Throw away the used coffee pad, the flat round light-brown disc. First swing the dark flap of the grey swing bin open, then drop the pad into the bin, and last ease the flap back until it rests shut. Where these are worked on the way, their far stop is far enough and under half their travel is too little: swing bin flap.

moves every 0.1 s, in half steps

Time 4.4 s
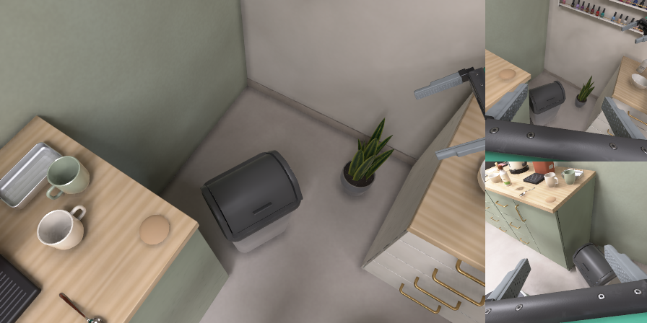C564 R569639332414550495491495599110e659691316 L481634233517538591598496483110e434684137

R500498497 L500498497
hold
R497498497
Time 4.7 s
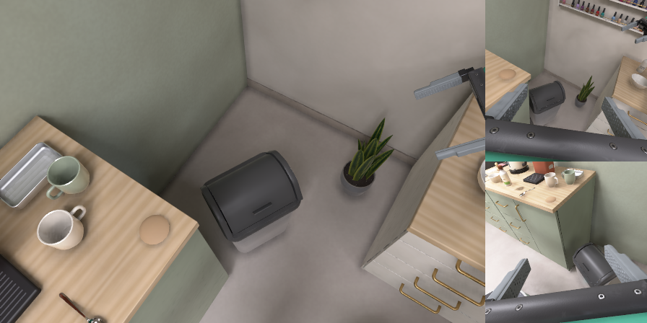C564 R569639332414550495491495599110e659691316 L481634233517538591598496483110e434684137

R493498496
R489498497500502497500e497492506
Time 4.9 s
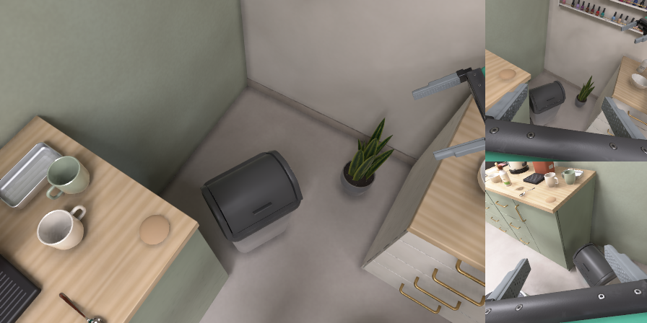C564 R568639332414551495491495600110e659690317 L481634233517538591598496483110e434684137

R485498495e490490510
R479498495500502497500e488488511
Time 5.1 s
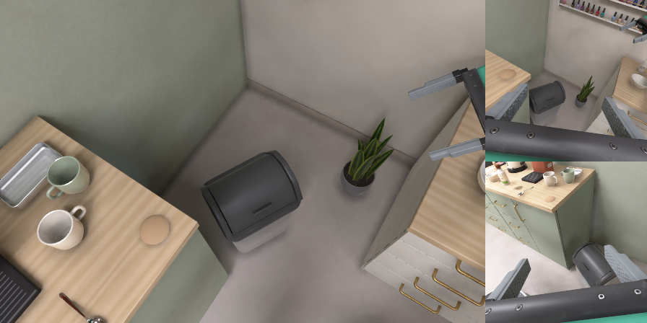C564 R566639332414552496492495600110e658690317 L481634233517538591598496483110e434684137

R475500496500502494500e490484512
R473500495500502494500e488480514
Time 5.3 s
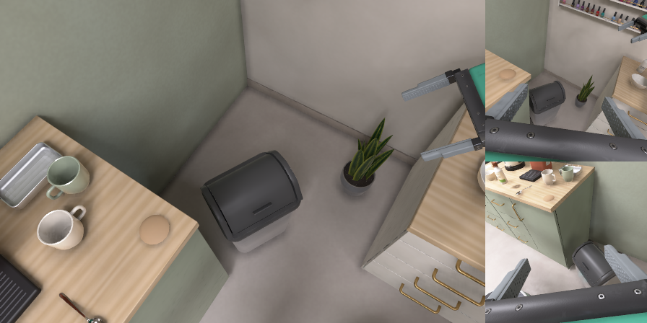C564 R563639332416554496493496600110e657688319 L481634233517538591598496483110e434684137

R469500493500504494500e488480514
R466502493502506493500e488476514
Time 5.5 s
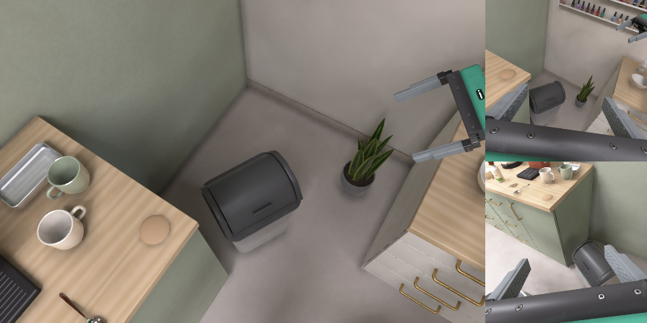C564 R560639331417555497494496600110e656686320 L481634233517538591598496483110e434684137

R466502493502506490500e491472514
R466502496502508490500e491470514
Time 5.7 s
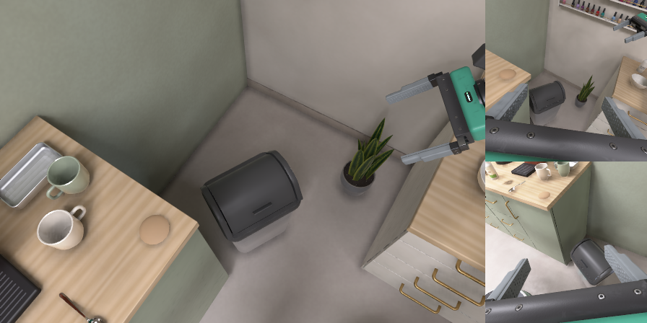C564 R555640331419559500497495600110e654683322 L481634233517538591598496483110e434684137

R466502496503510492500e488468514
R468504498503510492500e491466511
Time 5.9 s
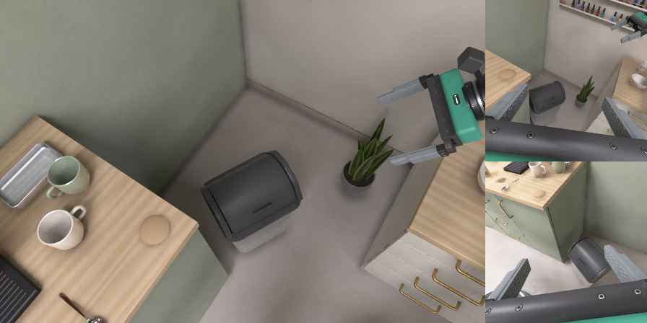C564 R551640331421562504500494600110e653679323 L481634233517538591598496483110e434684137

R470504498503512492500e493464510
R473506501505514490500e494460508
